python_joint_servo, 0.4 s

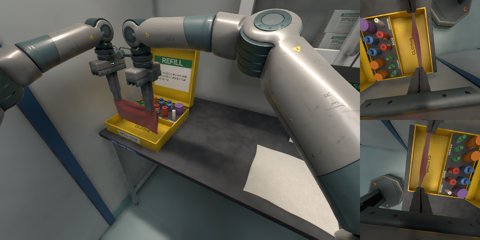R joints 115 -3 -104 64 -61 89 4, 641 100 173, -1 -1 -100, 86 -51 0, 2. L joints 105 29 -89 62 -82 104 94, 739 257 172, -1 0 -100, -85 52 1, 2. Torso joints 537. Base. Head -2 36. Camera 144 -1 478, 81 -3 -59, -4 -100 0
right.servo_j([2.015, -0.050, -1.819, 1.115, -1.059, 1.550, 0.067])
right.gripper.move(0.002)
left.servo_j([1.828, 0.498, -1.547, 1.091, -1.439, 1.809, 1.635])
left.gripper.move(0.002)
torso.move(0.537)
base.move(0.000, 0.000, 0.000)
head.move(-0.036, 0.629)

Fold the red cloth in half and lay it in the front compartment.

right.servo_j([2.013, -0.056, -1.819, 1.103, -1.060, 1.551, 0.063])
right.gripper.move(0.000)
left.servo_j([1.828, 0.499, -1.548, 1.088, -1.441, 1.809, 1.630])
left.gripper.move(0.000)
